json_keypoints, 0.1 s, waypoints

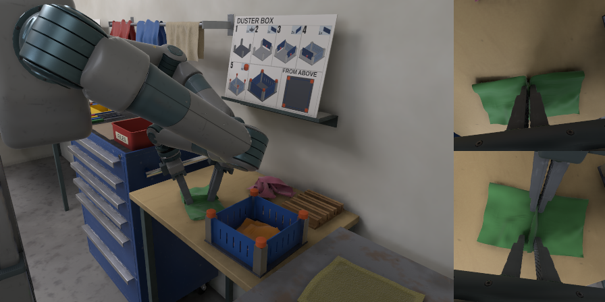R 435 52 869, 28 -9 -96, -29 -96 0, 20. L 509 24 867, -28 8 -96, -29 -96 0, 4. Base. Camera -32 -847 1428, 54 77 -36, 82 -57 1
{"right": {"points": [401.1, 62.2, 983.8, 440.8, 70.9, 869.1, 429.2, 32.8, 869.2]}, "left": {"points": [542.0, 13.3, 981.5, 505.1, 11.9, 866.6, 512.2, 35.1, 866.6]}, "base": [0.0, 0.0, 0.000]}

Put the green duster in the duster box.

{"right": {"points": [401.6, 62.0, 979.3, 440.9, 70.5, 864.5, 429.4, 32.4, 864.6]}, "left": {"points": [541.7, 13.9, 979.6, 505.0, 11.6, 864.7, 512.2, 36.1, 864.7]}, "base": [-0.2, 0.1, 0.000]}
